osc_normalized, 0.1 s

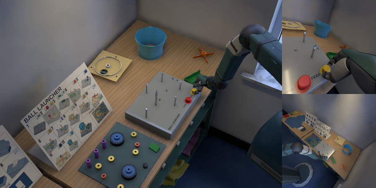R 635 -150 909, 23 23 -95, 77 -64 3, 8, tips 17 31 123, 17 64 125, 6 45 63. Base. Camera -129 884 2249, 51 -44 -74, -65 -76 0

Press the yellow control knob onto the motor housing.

[0.001, 0.001, 0.022, 0.000, 0.000, 0.000, 1.00, 0.000, 0.000, 0.000, 0.000, 0.000, 0.000, 0.000, 0.000, 0.000, 0.000, 0.000, 0.000]
